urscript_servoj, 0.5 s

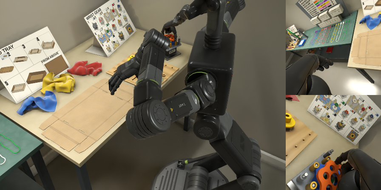R joints 58 113 -81 101 92 -29 10, 295 -636 132, 0 -1 -100, 95 -31 0, 55, tips 15 -1 125, 15 92 126, 6 45 63, -10 42 56, -22 41 51. L joints 138 64 -86 140 -78 107 -87, 276 239 387, 0 1 -100, -94 -34 0, 96, tips 15 12 123, 21 -106 124, 4 -106 125, -13 -107 122, -28 -104 102. Torso joints 325. Base. Camera -34 1056 1069, 23 -74 -64, -96 -27 -3
servoj([1.0085, 1.9669, -1.4163, 1.7548, 1.6032, -0.5119, 0.1686]) # right
rq_move(110) # right
set_thumb([0.015, -0.001, 0.125]) # right
set_index([0.015, 0.092, 0.126]) # right
set_middle([0.006, 0.045, 0.063]) # right
set_ring([-0.010, 0.042, 0.056]) # right
set_little([-0.022, 0.041, 0.051]) # right
servoj([2.4158, 1.1089, -1.4985, 2.4480, -1.3573, 1.8690, -1.5158]) # left
rq_move(0) # left
set_thumb([0.015, 0.012, 0.123]) # left
set_index([0.021, -0.106, 0.124]) # left
set_middle([0.004, -0.106, 0.125]) # left
set_ring([-0.013, -0.107, 0.122]) # left
set_little([-0.028, -0.104, 0.102]) # left
set_torso([0.325])
set_base([0.000, 0.000, 0.0000])

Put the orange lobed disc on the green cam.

servoj([1.0115, 1.9655, -1.4258, 1.7502, 1.6176, -0.5044, 0.1453]) # right
rq_move(150) # right
set_thumb([0.015, 0.020, 0.126]) # right
set_index([0.016, 0.072, 0.126]) # right
set_ring([-0.011, 0.042, 0.056]) # right
set_little([-0.021, 0.041, 0.051]) # right
servoj([2.4168, 1.1080, -1.4979, 2.4487, -1.3560, 1.8696, -1.5141]) # left
set_base([0.000, 0.000, 0.0001])
